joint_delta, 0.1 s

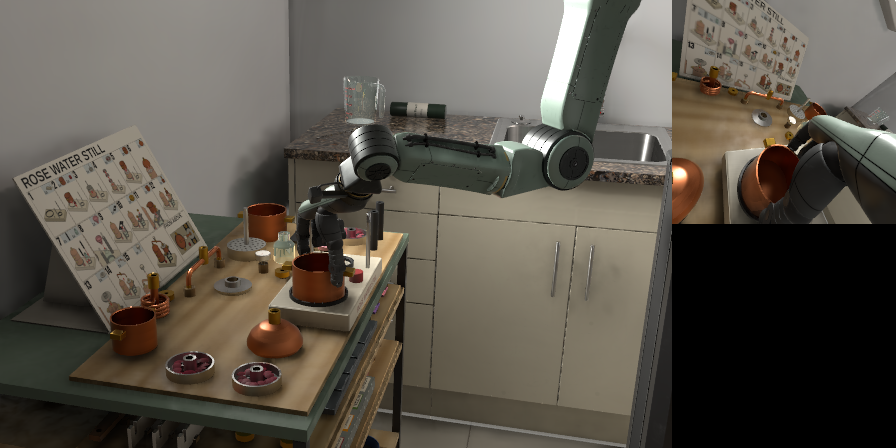R joints -36 5 98 -37 -94 75, 521 167 960, 2 0 -100, 71 -70 2, 61, tips 19 1 149, 19 110 150, 8 53 76, -14 51 67. Torso joints 838. Base. Camera 173 1445 1504, 23 -91 -33, -97 -24 1

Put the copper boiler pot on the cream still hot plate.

R500500499500500500507t500494500i500506500m500498506r500499505 B500500500
